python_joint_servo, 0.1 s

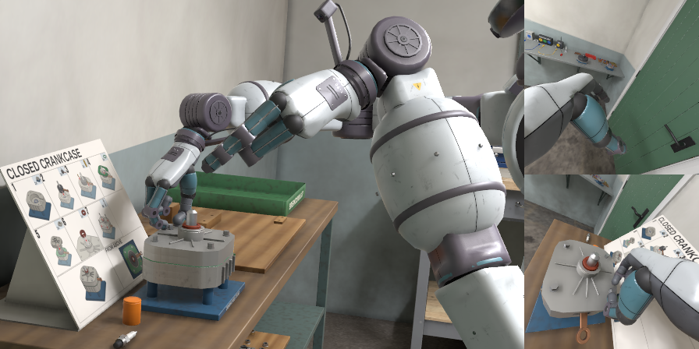R joints 110 32 -84 90 90 -55 -10, 790 30 982, 0 0 -100, 41 91 0, 9, tips 24 37 133, 26 79 135, 8 54 93. L joints 36 56 33 139 25 -115 108, 532 589 1232, 79 5 -61, 9 -100 4, 68, tips 21 2 153, 21 -118 155, 9 -54 93. Torso joints 440. Base. Camera 272 1553 1380, 21 -96 -17, -97 -23 7
right.servo_j([1.920, 0.562, -1.470, 1.567, 1.576, -0.968, -0.182])
right.gripper.move(0.009)
right.move_thumb(0.024, 0.037, 0.133)
right.move_index(0.026, 0.079, 0.135)
right.move_middle(0.008, 0.054, 0.093)
left.servo_j([0.637, 0.975, 0.580, 2.420, 0.437, -2.010, 1.891])
left.gripper.move(0.068)
left.move_thumb(0.021, 0.002, 0.153)
left.move_index(0.021, -0.118, 0.155)
left.move_middle(0.009, -0.054, 0.093)
torso.move(0.440)
base.move(0.000, 0.000, 0.000)

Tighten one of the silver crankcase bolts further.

right.servo_j([1.879, 0.502, -1.403, 1.420, 1.815, -1.109, -0.676])
right.gripper.move(0.010)
right.move_middle(0.008, 0.054, 0.092)
left.servo_j([0.631, 0.972, 0.582, 2.419, 0.434, -2.006, 1.889])
left.move_index(0.021, -0.118, 0.154)
torso.move(0.441)
